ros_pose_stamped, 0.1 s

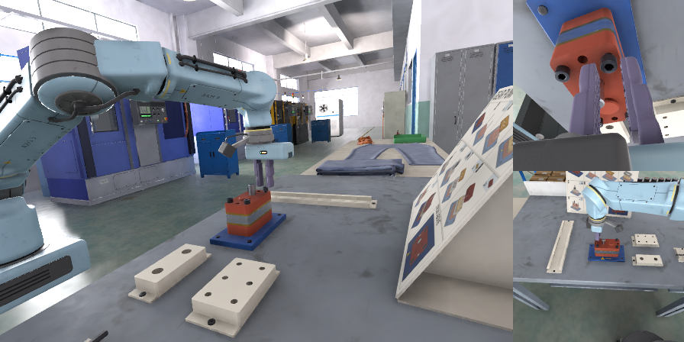R 369 -512 104, 0 0 -100, -13 -99 0, 17. Camera -171 -785 237, 87 46 -18, 45 -89 -8
pose: {position: {x: 0.3685, y: -0.5122, z: 0.1036}, orientation: {x: 0.998, y: -0.064, z: 0.000, w: 0.000}}
gripper: {position: 0.0166}

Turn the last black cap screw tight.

pose: {position: {x: 0.3648, y: -0.5129, z: 0.1036}, orientation: {x: 0.989, y: 0.149, z: 0.000, w: 0.000}}
